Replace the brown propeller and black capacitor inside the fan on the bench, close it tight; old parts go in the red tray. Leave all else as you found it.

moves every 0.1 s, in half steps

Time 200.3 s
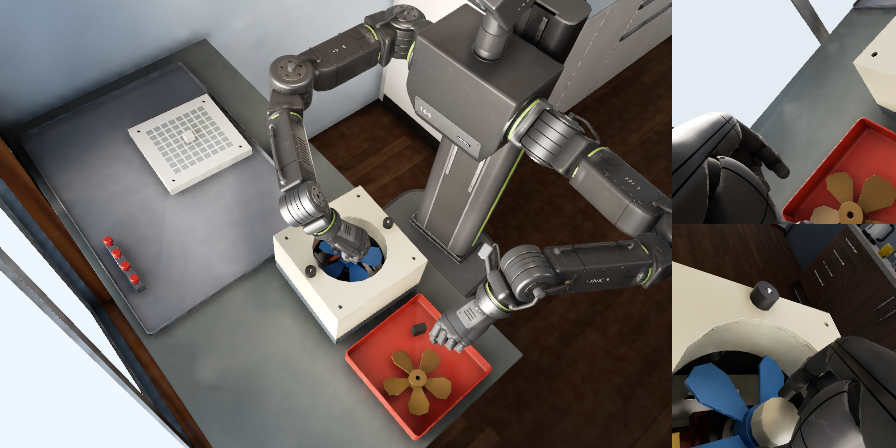C557 R520751394501600500599499487026t513513605i513566606m506537563r492534555l482533550e487704467 L561730341500600500588500547024t512486604i512435605m506463562r492466555l482467550e655693369

Rt500505500i500495500
Rt500510500i500494500
Rt500505500i500494500
Rt500504500i500494500
Rt500503499i500495499
R501498503500498500500t501509498i501490498m500500498r500500498l500500498
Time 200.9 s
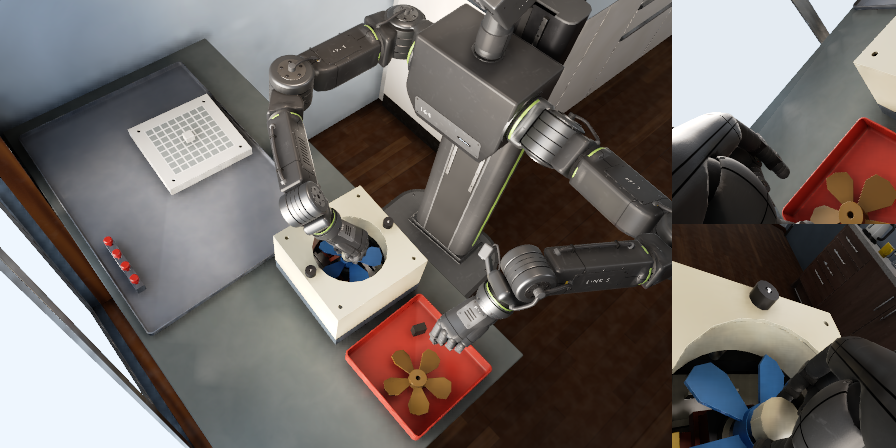C557 R520751394500600501599500487017t512518605i513560606m506537563r492534555l482533550e487704467 L562730341500600500588500547024t512486604i512435605m506463562r492466555l482467550e655693369

Rt502515496i502485496m500500497l501500498
Rr500500497
R501498503500518500500t501516496i502484495m500500497l501501498e492490512
R501498503499560502500r500500498
R501498503499604502500m500500497r500500498l500500498e458454568
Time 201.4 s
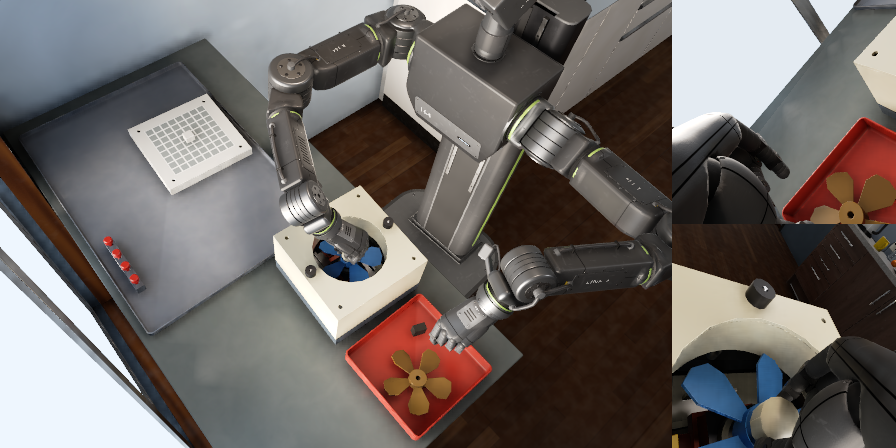C557 R520751394500600501599500484015t513520604i513558605m506537559r492534552l483533547e486703469 L561730341500600500588500547024t512486604i512435605m506463562r492466555l482467550e655693369

R500498504499634502500
R500498504498642499500m500500497r500500498l500500498e482396562
R501498503497632498500e514364533
R501498503497620498500m500500498r500500498l500501498
R500498504497608498500
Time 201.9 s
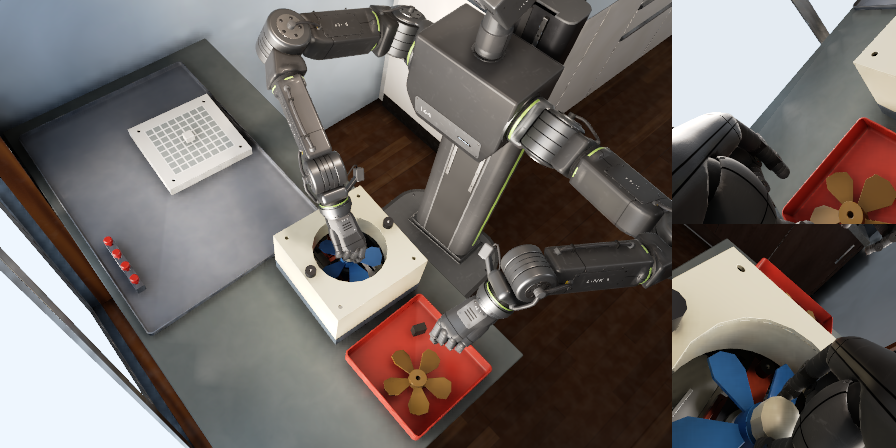C557 R520752394499600501545502411015t512520604i513558605m506537555r492534549l482534544e484682479 L562730341500600500588500547024t512486604i512435605m506463562r492466555l482467550e655693369

R500498507499602497500m500501498r500501498e577384473
R498498506499600497500e543450478
R500498504498606499500e504516479
R499498502497622501500e487562465
R499496502496638502500
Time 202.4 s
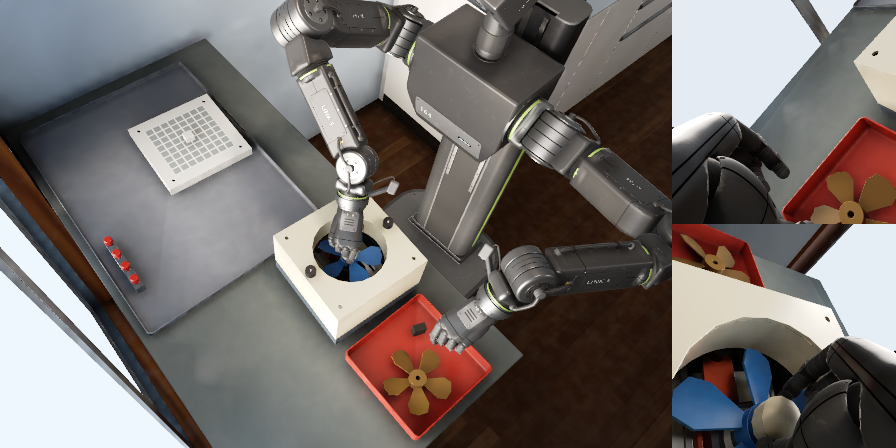C557 R520752394500600502484502401015t511520604i513559605m506538553r492535548l482534543e492671474 L562730341500600500588500547024t512486604i512435605m506463562r492466555l482467550e655693369

R499496502499648502500e545532422
R499498502499652502500e576508411
R501498503501654503500e599494409
R501498506501636503500e606482421
R501496506500592504500t503515496i501484496r500501499l500501499
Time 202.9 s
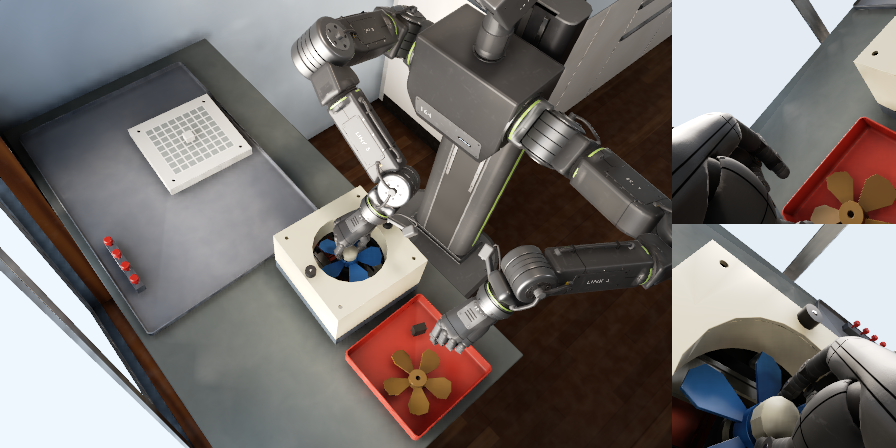C557 R520752394501600501405501469015t512520604i514559605m506538553r492535548l482534543e505674459 L562730341500600500588500547024t512486604i512435605m506463562r492466555l482467550e655693369

R501496506499548502500
R501496506499518502500
hold
hold
R501498503500496500500t500513497i502486497
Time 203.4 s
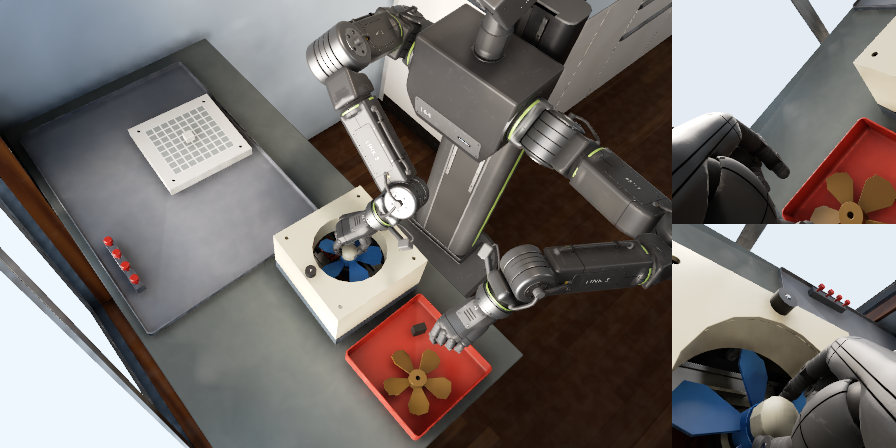C557 R520751394500600500400500490015t514520604i512559605m506538553r492536547l482535542e510673455 L561730341500600500588500547024t512486604i512435605m506463562r492466555l482467550e655693369

R501500503500484500500t500506499i501494499
R501500503500446500500t500499500i500501500e457510527
R501500503500406500500t500499500
R500498504499372497500t499498500i500501500
R500498504499358497500t499498500i500501500e397524586
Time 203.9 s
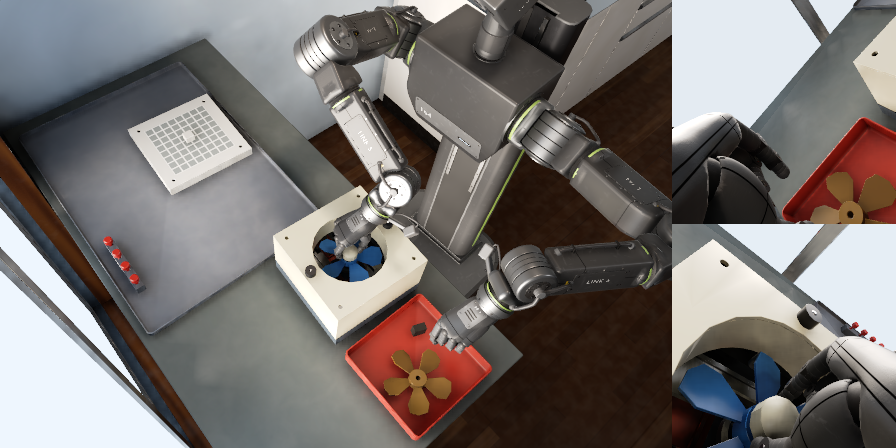C557 R520752394500600501412501452019t515518605i512561606m506538553r492536547l482535542e502673461 L562730341500600500588500547024t512486604i512435605m506463562r492466555l482467550e655693369

R502498504498352499500t499496500i500504500
R502498504498350499500t498495500i500505500m500499504r500498502l500499501
R500498504498354499500t499497500m500498506r500499505l500498504
R500498504498360499500i501501500m500499506r500499504l501497504
R497496501497368498500m500500505l501499505
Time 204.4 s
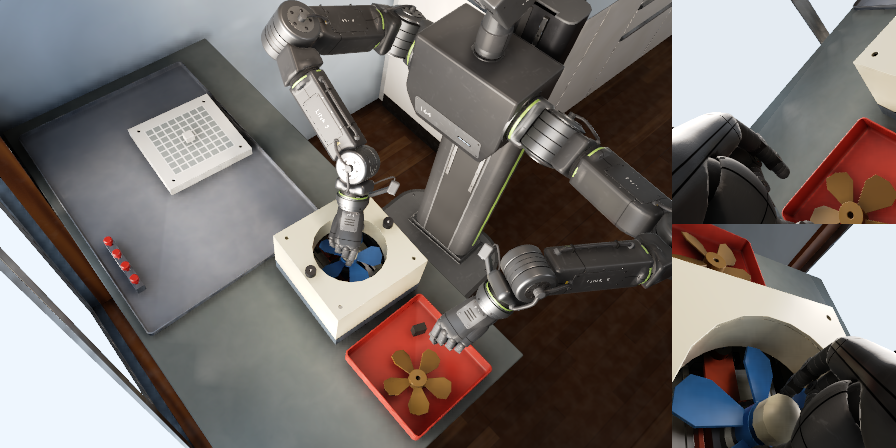C557 R520752394500600503484503401025t513513605i512566606m506536557r492534550l482533545e486679477 L561730341500600500588500547024t512486604i512435605m506463562r492466555l482467550e655693369

R498496499495374497500t499500500m500501504r500500502e457592527
R497496498496376495500
R497498501496368495500r500500502l500500502
R499498502498360496500
R502498504496352495500r500500502e533588426
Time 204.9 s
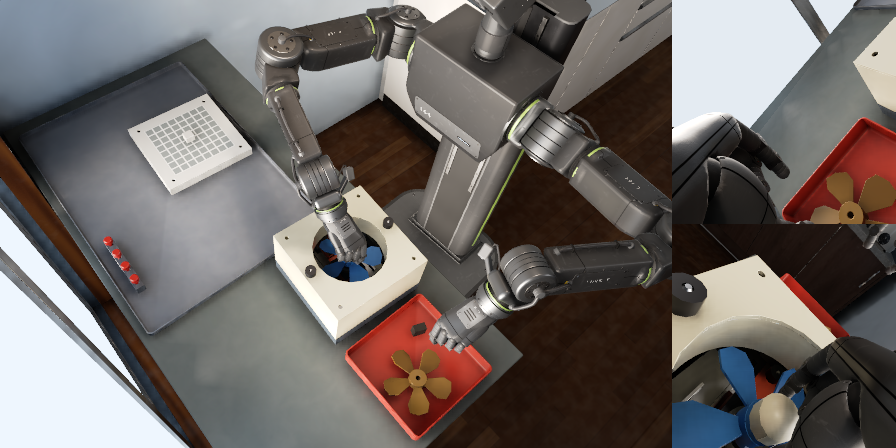C557 R519752394498600502572503431025t512513605i513566606m506537562r492534554l482533550e481698478 L561730341500600500588500547024t512486604i512435605m506463562r492466555l482467550e655693369

R503498502497362493500e551540414 Le500496500
R505498503499402494500
R503498502498446496500r500500501
hold
hold
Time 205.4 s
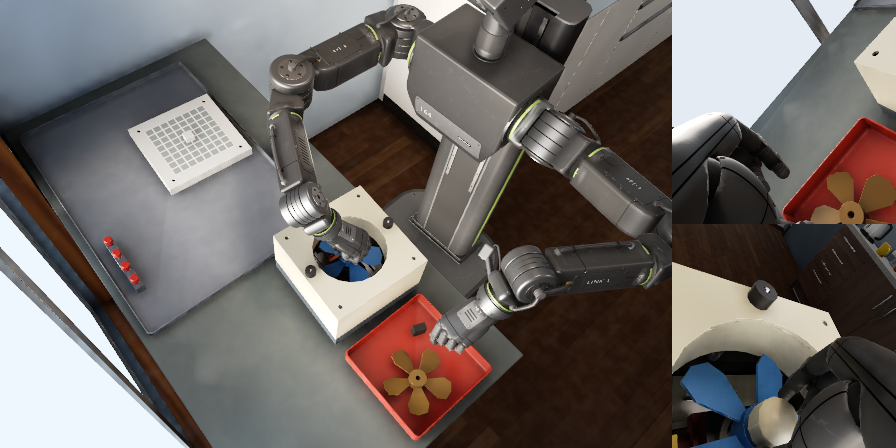C557 R520752394501600501599499486025t512513605i513566606m506537562r492534555l482533550e487704467 L562730341500600500588500547024t512486604i512435605m506463562r492466555l482467550e655692369

hold
Rt500501500i499498500
R501498503t500505500i499494500
hold
Rt500505500i500493500
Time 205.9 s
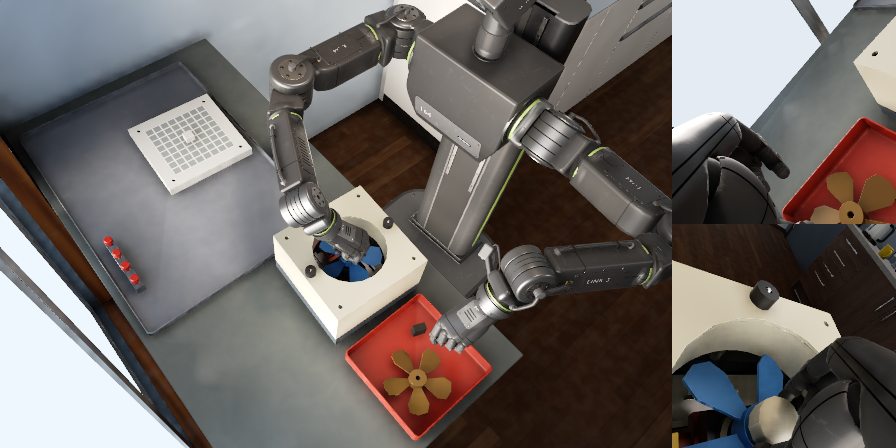C557 R520752394501600500599499487020t512516605i512561606m506537562r492534555l482533550e487704467 L562730341500600500588500547024t512486604i512435605m506463562r492466555l482467550e655692369

Rt500502500i500494500
Rt500505499i501493498
Rt501511498i502488497m500500498r500500498l500500498
Rt502516496i503484495m500500497
Rr500500497l501500498
R499498502501532503500t502516496i502483495m500500497l501501498
R499498502501578503500r500500498e466474552
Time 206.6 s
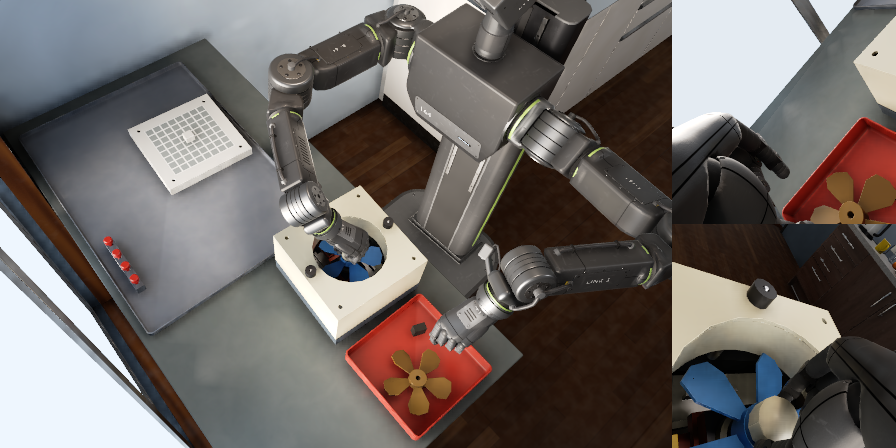C557 R520752394500600501599500485017t512518604i513558605m506537559r492534553l483533548e487703468 L562730341500600500588500547024t512486604i512435605m506463562r492466555l482467550e655692369

R498498503501620503500m500500497r500500498l500500498
R500498504499642502500e468412572
R501498506497640498500m500500497r500500498l500500498e492382552
R502498504497626498500e530348520
R501498506497614498500t501515497m500500498r499500498l500500498
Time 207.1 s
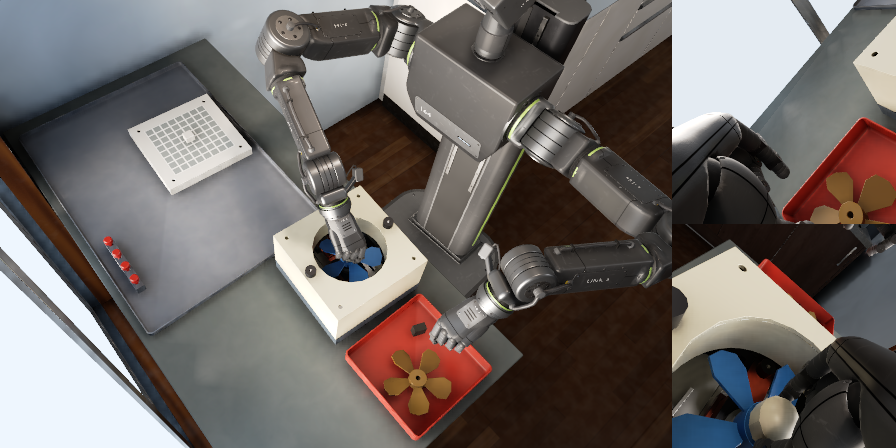C557 R520752394499600501546502411017t513518604i512558605m506537554r492534550l482533545e483686479 L561730341500600500588500547024t512486604i512435605m506463562r492466555l482467550e655692369

R500498507498606499500e586352474
R500498507498600499500e564410475
R500498507498600499500i502484496m500501499r500501499l500501499e526478481
R500498504497610501500e496536476
R498498503497628501500e491568459
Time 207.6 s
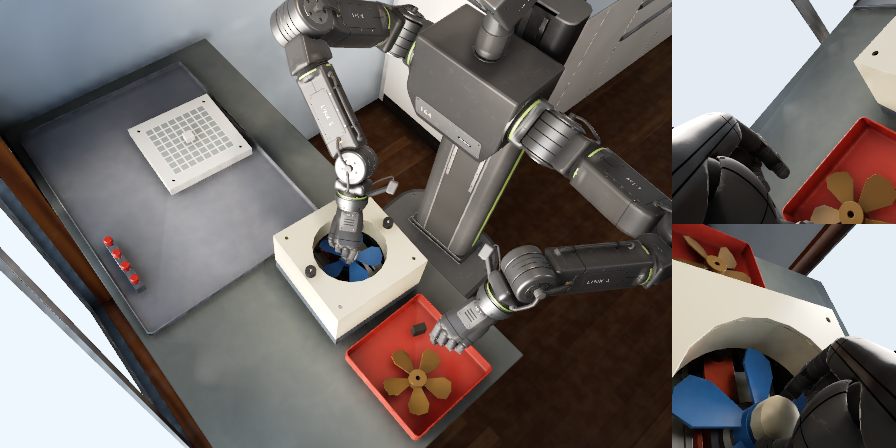C557 R520752394501600502477502403016t512520604i512560606m506538553r492535548l482534543e492670475 L562730341500600500588500547024t512486604i512435605m506463562r492466555l482467550e655692369

R499498502498642503500
R501498503498650503500e560520415
R501498503500652504500r500501499l500501500e586500408
R502498504501652503500e613480409
R502498504501620503500e602478430
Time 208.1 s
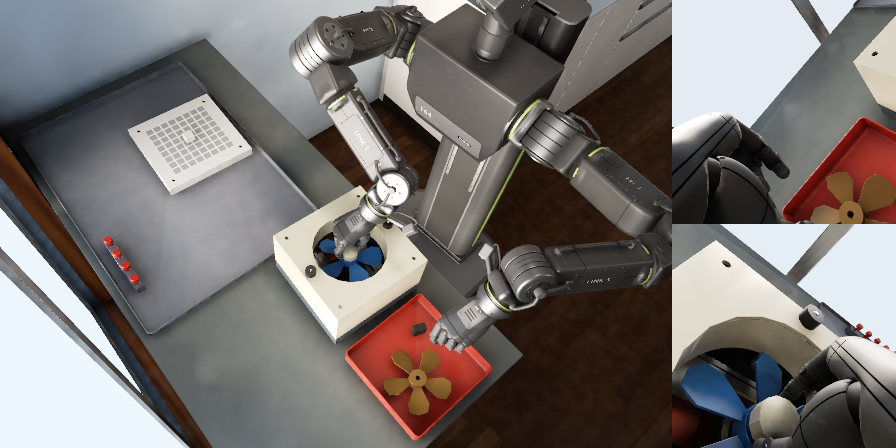C557 R520752394501600500405502468017t513519605i512559606m506538553r492535547l482535543e502675461 L562730341500600500588500547024t512486604i512435605m506463562r492466555l482467550e655692369

R502496504501574503500
R502496504501534503500
hold
hold
hold
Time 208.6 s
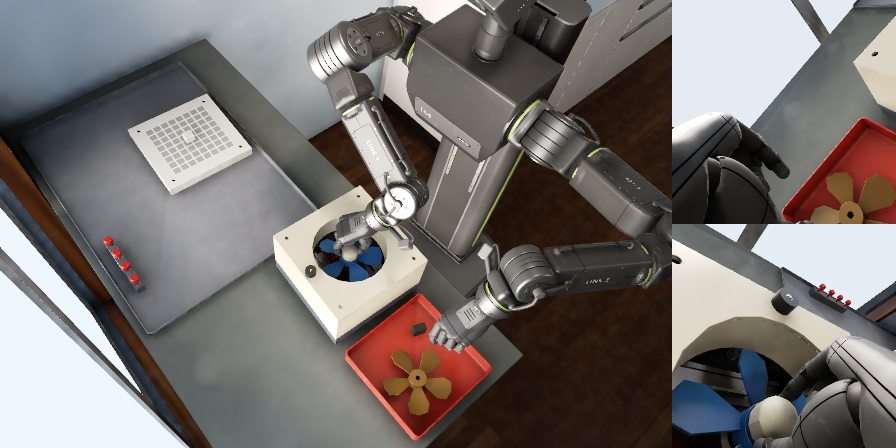C557 R520752394500600501401500490017t513519605i512559606m506538553r492536547l482535543e511672455 L561730341500600500588500547024t512486604i512435605m506463562r492466555l482467550e655693369

R501498503500496500500t501510498i502489498
R501500503500486500500t500502500i500497500e485508505
R501500503500448500500t500499500i500501500e452512526
R501500503500406500500t500498500
R500500504498372499500i500501500
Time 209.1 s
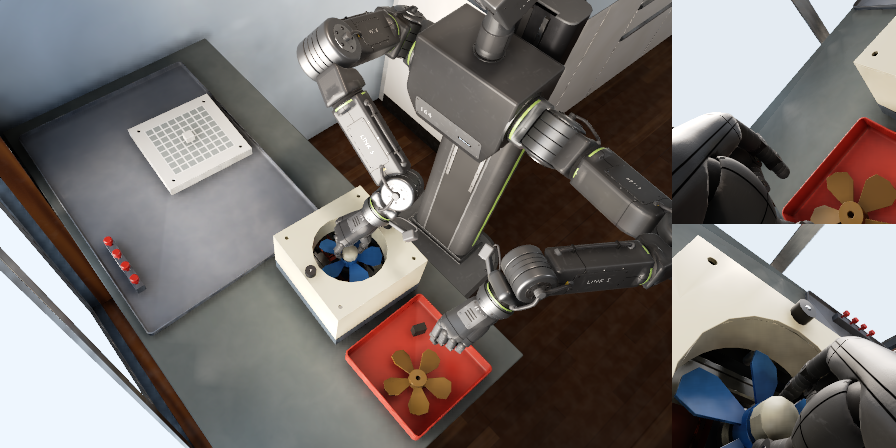C557 R520752394500600501408500460019t513517605i512561606m506538553r492536547l482535543e506673458 L562730341500600500588500547024t512486604i512435605m506463562r492466555l482467550e655692369

R500498504499356497500t500497500i500502500e399524587
R501498506499350497500t499494500i500506500m500499502r500500501l500500501
R501498506498350499500t500496500m500499505r500498503l500498504
R500498504498356499500t500498500i501502500r500499505l500499503
R500498504497362498500m500500505r500499503l501499504
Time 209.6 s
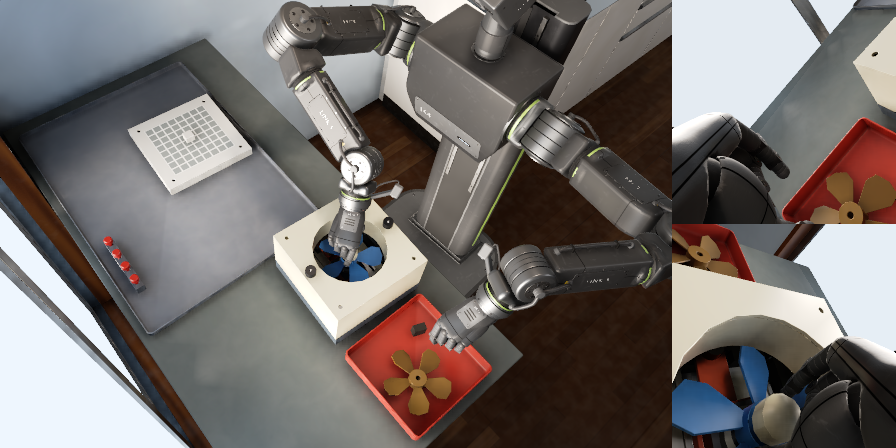C557 R520752394500600503484503401026t513513605i512566606m506537557r492534551l481534546e488678475 L561730341500600500588500547024t512486604i512435605m506463562r492466555l482467550e655693369

R499496502497368498500m499500505r500500502l501499503
R498496499495374497500r500500502e462570526
R498496496495376497500m500500502l500499502
R498496499496368495500r500500502
R499498502498358496500r500500502l500500501
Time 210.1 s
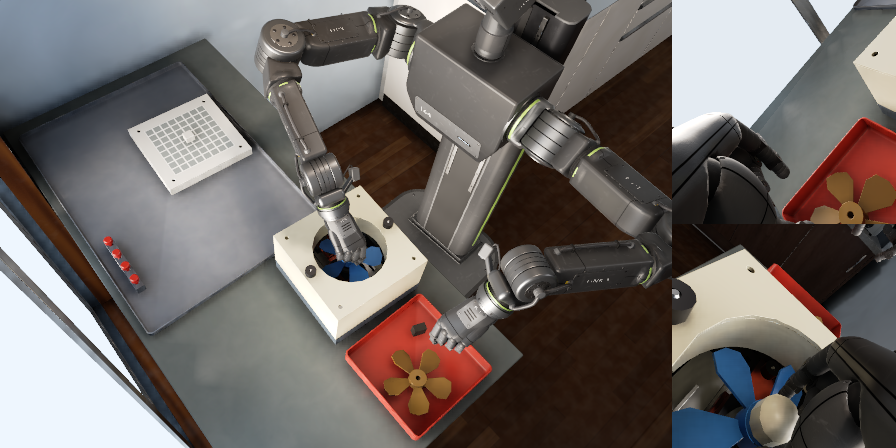C557 R520752394499600502565503424026t513512605i513566606m505537562r492534554l482532550e481692479 L561730341500600500588500547024t512486604i512435605m506463562r492466555l482467550e655693369

R501498503498350496500e532588428
R502498504497362493500r500500501e549554417
R505496503497402493500
hold
hold
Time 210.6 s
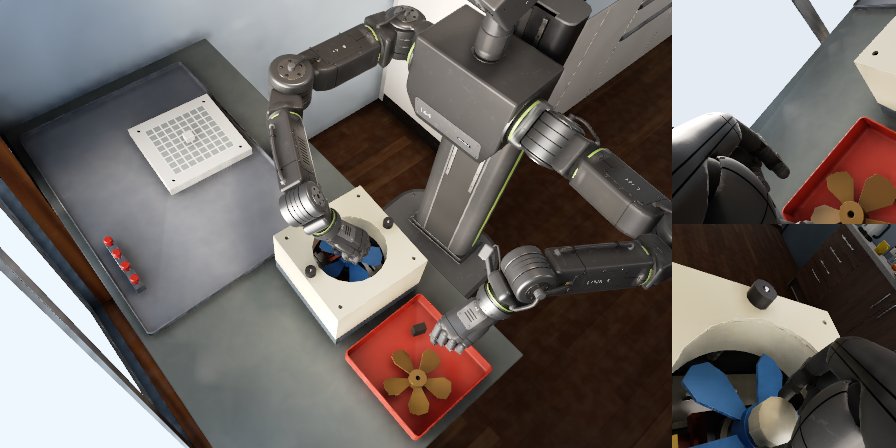C557 R520752394501600501599499485026t513513605i513566606m505537562r492534555l482533550e487704468 L562730341500600500588500547024t512486604i512435605m506463562r492466555l482467550e655693369

hold
hold
Rt500502500i500497500
Rt500506500i500494500
Ri500493500
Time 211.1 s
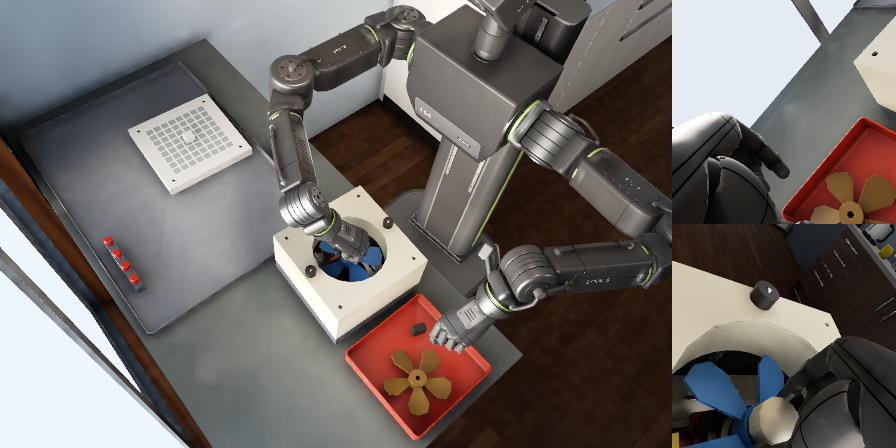C557 R520752394501600501599499487021t513516605i513562606m505537562r492534555l482533550e487704467 L562730341500600500588500547024t512486604i512435605m506463562r492466555l482467550e655693369

Rt500505499i500493499
Rt500501499i500496499
Rt500507499i501491498l500500499
Rt501513498i502486497m500500497r500500498l501500498
Rt501516497i502483496
Rr500500497l501500498
R498500503499532502500t500516496i502483495m500500497l501500498
